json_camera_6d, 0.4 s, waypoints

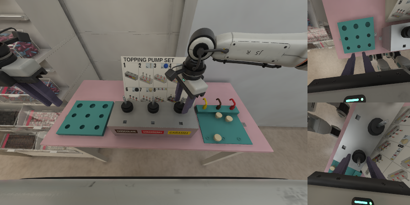R 124 10 468, 1 62 79, -32 -74 58, 63. L -384 0 390, 0 61 79, 100 2 -2, 28. Base. Head 0 52. Camera 514, 0 -61 -79
{"right": {"position": [0.124, 0.010, 0.468], "rotation": [-0.947, 0.257, -0.192, -0.321, -0.745, 0.585], "gripper": 0.063}, "left": {"position": [-0.384, 0.000, 0.390], "rotation": [0.026, -0.790, 0.612, 1.000, 0.020, -0.016], "gripper": 0.028}, "base": [0.000, 0.000, 0.000], "head": [0.001, 0.909]}

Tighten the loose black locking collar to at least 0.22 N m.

{"right": {"position": [0.123, 0.011, 0.469], "rotation": [-0.718, 0.553, -0.423, -0.696, -0.564, 0.444], "gripper": 0.063}, "left": {"position": [-0.384, 0.000, 0.390], "rotation": [0.026, -0.790, 0.612, 1.000, 0.020, -0.016], "gripper": 0.028}, "base": [0.000, 0.000, 0.000], "head": [0.002, 0.909]}
